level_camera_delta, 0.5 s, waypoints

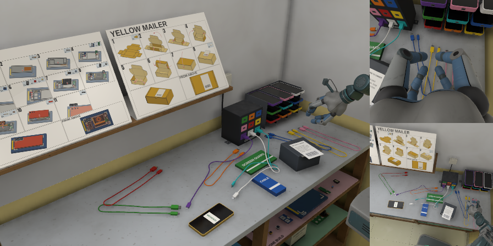R 553 726 1417, -53 72 45, 85 49 20, 33, tips 0 -26 157, 26 0 158, 0 26 158, -26 0 157. Base. Camera 854, -1 47 88, 100 1 0

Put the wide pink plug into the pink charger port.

R539576540500519500499t500500500i500500500m500500500r499500501
